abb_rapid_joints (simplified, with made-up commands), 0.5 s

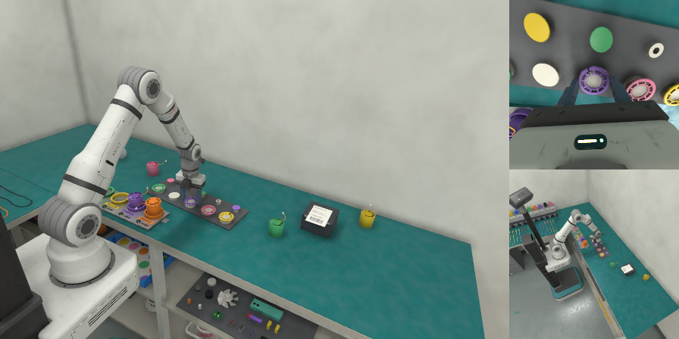R joints 0 39 109 0 32 -10, 566 0 34, -1 0 -100, 17 -99 0, 58. Torso joints 499. Base. Camera -338 -671 807, 80 35 -48, 43 -90 7
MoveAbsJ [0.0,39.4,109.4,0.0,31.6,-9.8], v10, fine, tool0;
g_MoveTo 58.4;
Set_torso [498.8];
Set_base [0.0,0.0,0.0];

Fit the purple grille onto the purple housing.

MoveAbsJ [-2.5,33.0,112.2,0.1,35.1,2.6], v100, fine, tool0;
g_MoveTo 48.5;
